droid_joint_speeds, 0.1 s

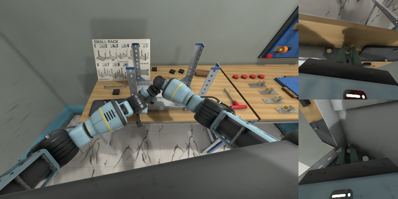R joints 75 9 -61 42 99 -70 -161, 579 -14 23, -12 71 -69, -12 -70 -70, 12. L joints 69 7 -72 82 25 -87 56, 538 -2 23, 45 5 -89, 16 98 14, 18. Torso joints 478. Base. Head -10 49. Camera 140 -14 577, 65 -11 -75, -17 -99 0

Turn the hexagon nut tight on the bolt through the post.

[0.00, 0.00, 0.00, 0.00, 0.00, 0.00, 0.00, 1.00, 0.04, -0.03, -0.04, -0.06, 0.00, 0.01, -0.09, 1.00, 0.000, 0.000, 0.000, 0.00, 0.00, 0.00]
